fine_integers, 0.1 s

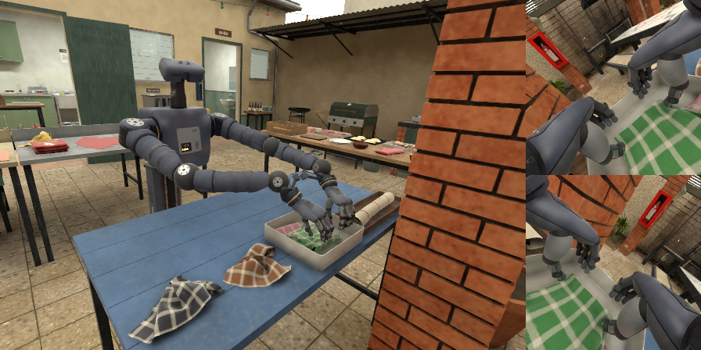R 792 -3 68, 20 14 -97, 97 14 22, 38, tips 15 20 124, 21 73 125, 4 73 125, -13 74 121, -27 75 109. L 808 102 67, 16 -18 -97, -90 37 -22, 38, tips 15 -21 124, 21 -73 126, 4 -73 125, -13 -73 122, -28 -75 110. Base. Camera 1105 -740 529, -57 75 -32, 79 62 4
79164,-304,6787,19932,23196,3650,3814,1512,2001,12422,2066,7298,12533,401,7333,12538,-1270,7389,12124,-2727,7506,10936,80804,10223,6721,-16982,25748,-3730,3786,1482,-2058,12421,2119,-7346,12566,396,-7341,12536,-1251,-7350,12178,-2777,-7512,10962,0,0,0

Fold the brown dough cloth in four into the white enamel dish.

78702,-587,8938,19962,23252,3521,3839,1528,1974,12452,2069,7292,12535,401,7382,12547,-1251,7416,12118,-2722,7526,10935,80369,10685,8770,-17025,25803,-3699,3768,1484,-2023,12415,2111,-7384,12497,377,-7336,12487,-1248,-7357,12174,-2780,-7516,10959,-11,0,-1
